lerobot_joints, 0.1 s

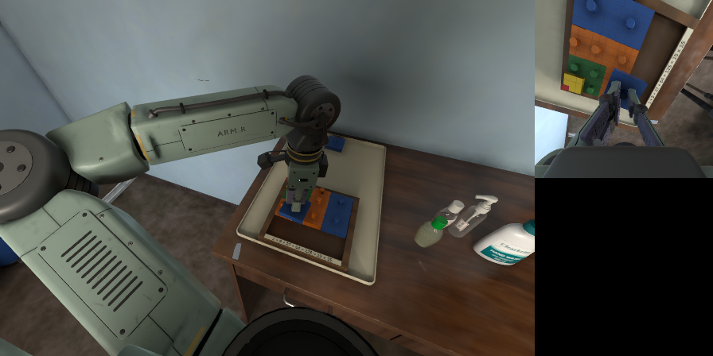R joints -82 108 74 131 -113 -90 22, 560 73 93, 1 0 -100, -96 -29 -1, 11. Torso joints 566. Base. Camera 231 27 516, 65 23 -73, 34 -94 0
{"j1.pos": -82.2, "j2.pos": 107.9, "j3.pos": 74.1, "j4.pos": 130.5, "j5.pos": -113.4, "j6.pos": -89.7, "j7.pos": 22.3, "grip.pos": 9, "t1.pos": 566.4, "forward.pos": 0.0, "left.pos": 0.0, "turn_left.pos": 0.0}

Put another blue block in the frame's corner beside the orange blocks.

{"j1.pos": -87.9, "j2.pos": 107.1, "j3.pos": 72.7, "j4.pos": 134.5, "j5.pos": -114.3, "j6.pos": -89.8, "j7.pos": 20.1, "grip.pos": 6, "t1.pos": 567.0, "forward.pos": 0.0, "left.pos": -0.1, "turn_left.pos": 0.0}
